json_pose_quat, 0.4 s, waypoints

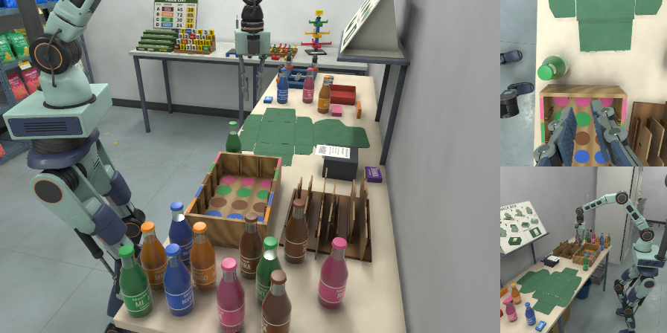R 586 -29 293, -1 -1 -100, 100 4 -1, 22. Base. Camera 520 -1063 655, 5 86 -52, 100 -6 0
{"arm": {"position": [0.586, -0.029, 0.293], "rotation": [0.000, 0.693, 0.721, -0.004], "gripper": 0.022}, "base": [0.000, 0.000, 0.000]}

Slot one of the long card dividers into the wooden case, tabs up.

{"arm": {"position": [0.588, -0.030, 0.291], "rotation": [-0.002, 0.693, 0.721, -0.005]}, "base": [0.084, -0.016, -0.129]}
